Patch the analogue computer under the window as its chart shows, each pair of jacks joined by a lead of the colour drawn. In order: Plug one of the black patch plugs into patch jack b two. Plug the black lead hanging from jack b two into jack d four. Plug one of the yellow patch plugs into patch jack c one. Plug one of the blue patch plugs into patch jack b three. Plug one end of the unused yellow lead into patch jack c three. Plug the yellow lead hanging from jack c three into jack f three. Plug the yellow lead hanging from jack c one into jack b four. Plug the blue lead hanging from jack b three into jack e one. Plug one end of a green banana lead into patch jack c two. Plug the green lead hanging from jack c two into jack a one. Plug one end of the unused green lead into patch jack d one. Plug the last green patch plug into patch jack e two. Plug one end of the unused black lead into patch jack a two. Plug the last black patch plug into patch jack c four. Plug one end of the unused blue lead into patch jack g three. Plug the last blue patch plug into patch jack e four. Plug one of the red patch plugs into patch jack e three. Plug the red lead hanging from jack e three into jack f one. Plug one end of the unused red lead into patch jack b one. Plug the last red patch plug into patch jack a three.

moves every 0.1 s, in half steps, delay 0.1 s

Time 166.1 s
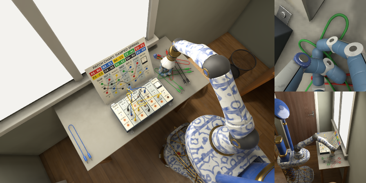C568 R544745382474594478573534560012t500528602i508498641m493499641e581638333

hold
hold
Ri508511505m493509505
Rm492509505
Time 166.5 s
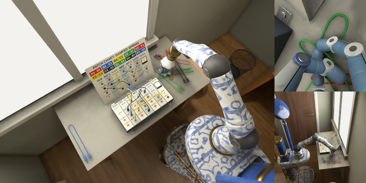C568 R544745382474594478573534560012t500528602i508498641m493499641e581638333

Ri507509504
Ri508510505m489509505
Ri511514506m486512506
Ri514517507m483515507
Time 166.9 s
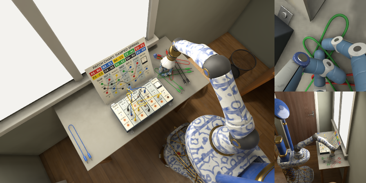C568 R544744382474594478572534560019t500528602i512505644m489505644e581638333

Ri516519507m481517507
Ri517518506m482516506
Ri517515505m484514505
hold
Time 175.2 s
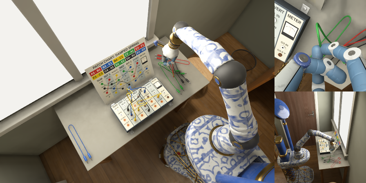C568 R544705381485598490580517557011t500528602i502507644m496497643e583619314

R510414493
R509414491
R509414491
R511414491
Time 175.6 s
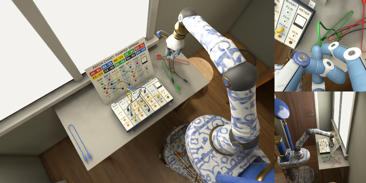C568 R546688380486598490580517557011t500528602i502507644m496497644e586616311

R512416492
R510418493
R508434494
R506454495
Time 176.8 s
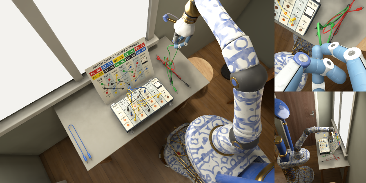C568 R549663377486598490580517557011t500528602i502507644m496497644e590613310

hold
hold
hold
hold
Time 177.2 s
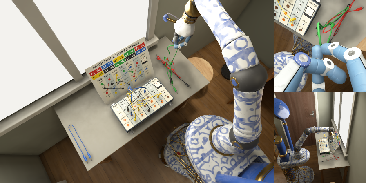C568 R549663377486598490580517557011t500528602i502507644m496497644e590613310

hold
hold
hold
hold
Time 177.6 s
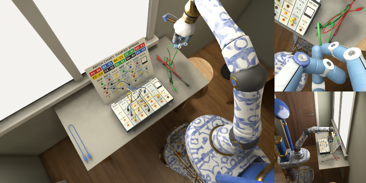C568 R549663377486598490580517557011t500528602i502507644m496497644e590613310

hold
hold
hold
hold
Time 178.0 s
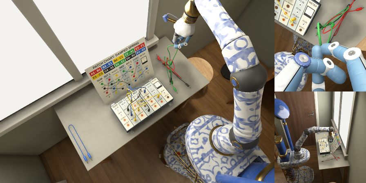C568 R549663377486598490580517557011t500528602i502507644m496497644e590613310

hold
hold
hold
R516500510
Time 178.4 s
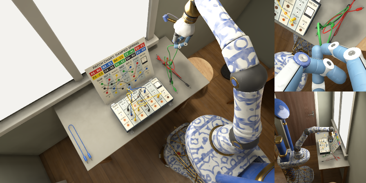C568 R549663377486598490580517557011t500528602i502507644m496497644e590613310

R537498525
R568494544
R592490557
R597490559
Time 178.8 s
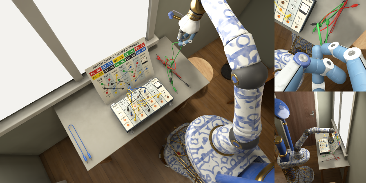C568 R557662383486598490580517557011t500528602i502507644m496497644e592614313

R584490550
R549494531
R511496504
R467488471
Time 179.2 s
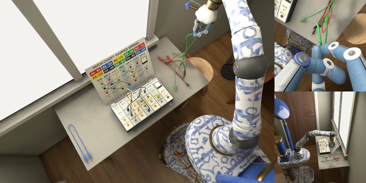C568 R574660394485598490580518557011t500528602i502507644m496497644e598618322

R439480446
R440482450
R457488469
R478494486
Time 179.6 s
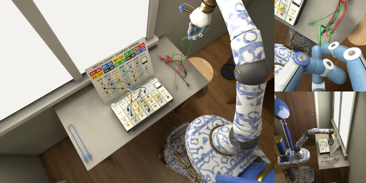C568 R565657385486599490580517557011t500528602i502507644m496497644e595614315

hold
hold
hold
hold
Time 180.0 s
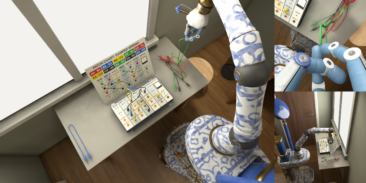C568 R562657383486598490580517557011t500528602i502507644m496497644e594613314

hold
hold
hold
hold
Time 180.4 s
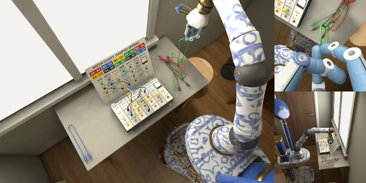C568 R562657383486598490580517557011t500528602i502507644m496497644e594613314

hold
hold
hold
hold
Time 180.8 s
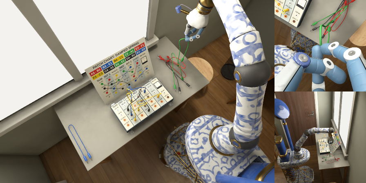C568 R562657383486598490580517557011t500528602i502507644m496497644e594613314

hold
hold
hold
hold
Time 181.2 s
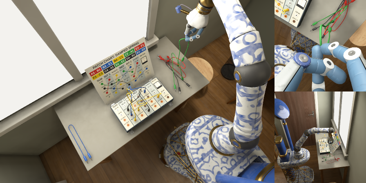C568 R562657383486598490580517557011t500528602i502507644m496497644e594613314

hold
hold
R494504536
R491510572
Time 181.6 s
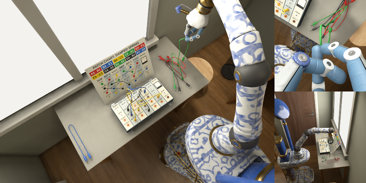C568 R562657384486598490580517557011t500528602i502507644m496497644e593616317

R489514584500502500500
R494500549
R499488512
R505484478
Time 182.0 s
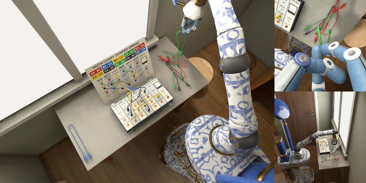C568 R560658397486599490581517556011t500528602i502507644m496497644e593630333

R511492456
R515494441
R516494442e502442422
R515494445e506454431
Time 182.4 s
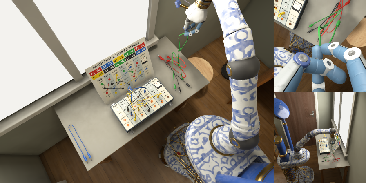C568 R562656389486598490581517556011t500528602i502507644m496497644e593618321

R513494450e514462443
R509492472
R501490502
R492488545
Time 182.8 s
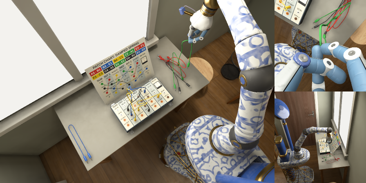C568 R565655379485598491581517556011t500528602i502507644m496497644e595610309

R487488578
R493494552
R502494499
R505490478
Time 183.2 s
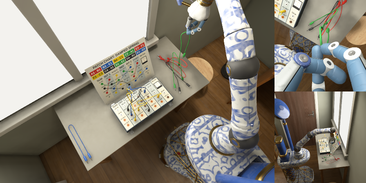C568 R563653390486599490581517556011t500528602i502507644m496497644e593619322

hold
R501502502
hold
hold
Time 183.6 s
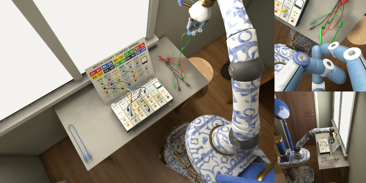C568 R563652387486599490581517556011t500528602i502507644m496497644e593618320

hold
hold
hold
hold
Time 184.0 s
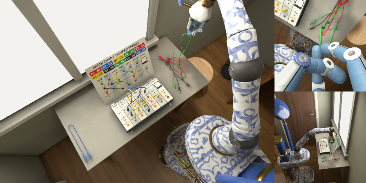C568 R563652387486599490581517556011t500528602i502507644m496497644e593618320

hold
hold
hold
hold
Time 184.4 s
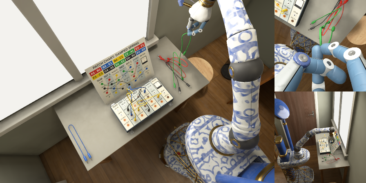C568 R563652387486599490581517556011t500528602i502507644m496497644e593618320

hold
hold
hold
hold
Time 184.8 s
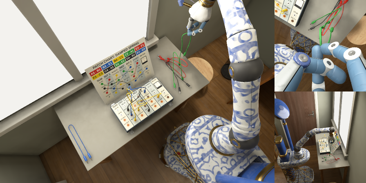C568 R563652387486599490581517556011t500528602i502507644m496497644e593618320

hold
hold
hold
hold
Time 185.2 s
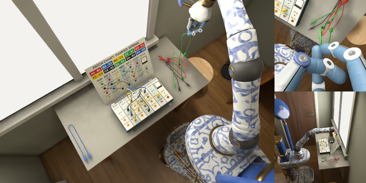C568 R563652387486599490581517556011t500528602i502507644m496497644e593618320

R500502500
R501518502
R501536502503500501500
R499550503506500504500
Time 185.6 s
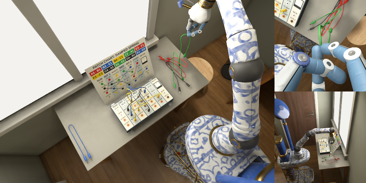C568 R564656388485599491581517557011t500528602i502507644m496497644e593617318

R499556503507500506500
R500558504509500505500
R500558509509500505500
R494556516510500507500
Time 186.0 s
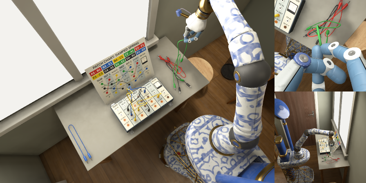C568 R563667389482598496580517557011t500528602i502507644m496497644e594613313

R489552525510502507500
R488546532510502507500
R486544537510502507500
R484542542510502507500
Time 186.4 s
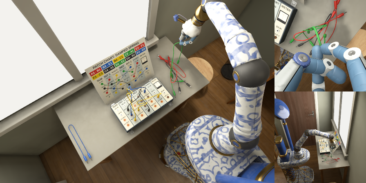C568 R560680396476597503580518558011t500528602i502507644m496497644e593615315

R482538543510500507500
R480534544510500507500
R479528547509502505500
R482522543508502503500
